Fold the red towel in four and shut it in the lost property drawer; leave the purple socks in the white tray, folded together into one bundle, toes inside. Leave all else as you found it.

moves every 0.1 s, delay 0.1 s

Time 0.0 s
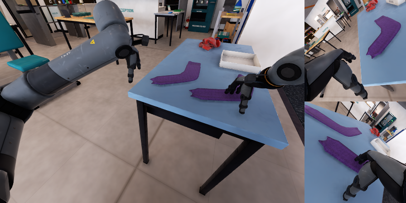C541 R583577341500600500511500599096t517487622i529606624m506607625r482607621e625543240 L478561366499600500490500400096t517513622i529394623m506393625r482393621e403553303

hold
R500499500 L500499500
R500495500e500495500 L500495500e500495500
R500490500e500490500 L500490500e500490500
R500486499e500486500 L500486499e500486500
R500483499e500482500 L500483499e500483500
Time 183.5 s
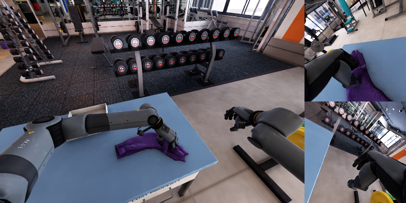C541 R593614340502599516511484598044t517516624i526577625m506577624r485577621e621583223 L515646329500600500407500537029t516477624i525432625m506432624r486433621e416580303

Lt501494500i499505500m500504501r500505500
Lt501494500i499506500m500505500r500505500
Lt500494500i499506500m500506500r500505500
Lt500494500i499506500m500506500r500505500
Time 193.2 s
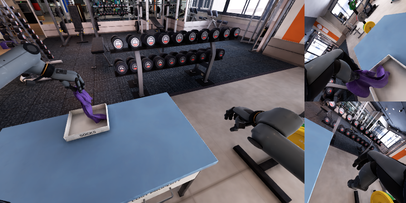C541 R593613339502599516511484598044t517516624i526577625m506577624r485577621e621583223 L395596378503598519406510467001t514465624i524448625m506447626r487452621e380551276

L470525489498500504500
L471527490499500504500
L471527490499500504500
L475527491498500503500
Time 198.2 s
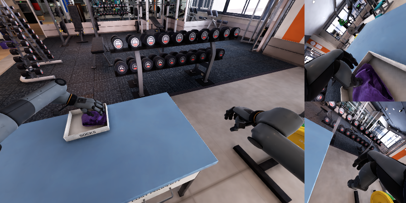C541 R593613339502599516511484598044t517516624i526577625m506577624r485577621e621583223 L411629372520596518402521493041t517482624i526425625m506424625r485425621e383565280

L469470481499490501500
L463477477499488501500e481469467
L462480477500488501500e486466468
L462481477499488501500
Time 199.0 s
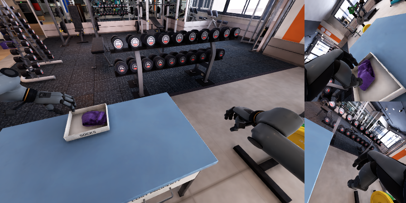C541 R593613340502599516511484598044t517516624i526577625m506577624r485577621e621583224 L386610357511597522407518467041t517482624i526425625m506424625r485425621e374544260

hold
hold
hold
hold
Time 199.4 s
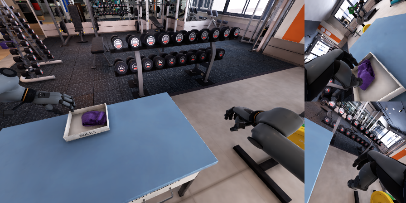C541 R593613340502599516511484598044t517516624i526577625m506577624r485577621e621583223 L386610356511597522407517467041t517482624i526425625m506424625r485425621e374544259

hold
hold
hold
hold
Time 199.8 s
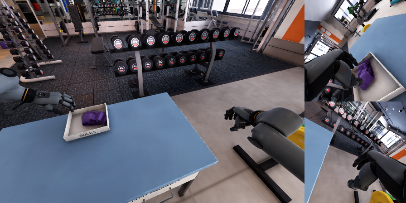C541 R593613339502599516511484598044t517516624i526577625m506577624r485577621e621583223 L386610356511597522407517467041t517482624i526425625m506424625r485425621e374544259

hold
hold
hold
hold
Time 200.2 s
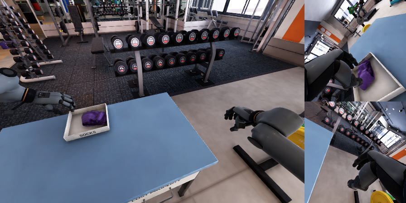C541 R593613340502599516511484598044t517516624i526577625m506577624r485577621e621583223 L386610356511597522407517467041t517482624i526425625m506424625r485425621e374544259

done
